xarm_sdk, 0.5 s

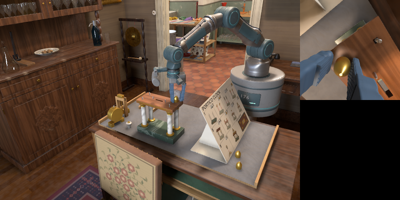R 675 -269 235, 1 0 -100, 60 -80 0, 30. Base. Camera 1617 285 796, -71 -54 -45, -58 81 -6
arm.set_servo_cartesian([674.9, -268.7, 235.5, 179.8, -0.3, 36.8])
arm.set_gripper_position(279)
base.move(0.0, 0.0, 0.0)

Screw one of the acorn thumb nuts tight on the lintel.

arm.set_servo_cartesian([673.7, -268.1, 234.8, 180.0, -0.1, 31.8])
arm.set_gripper_position(122)
base.move(-0.1, 0.0, 0.0)
